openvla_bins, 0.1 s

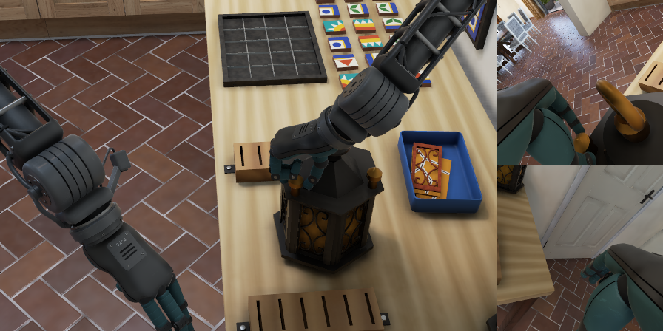R -127 188 885, 1 73 69, 77 43 -46, 96, tips 15 -12 123, 21 106 124, 4 106 125, -13 107 122. L 76 22 1075, 0 73 68, 95 22 -24, 14, tips 16 -26 124, 16 -66 125, 7 -44 74, -10 -40 66. Base. Camera 1752, 0 -72 -69

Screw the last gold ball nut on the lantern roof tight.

128 128 128 128 128 128 255 128 128 128 128 128 128 128 128 128 128 128 128 128 127 127 128 126 126 26 128 128 128 128 129 128 128 128 128 128 128 128 128 128 128
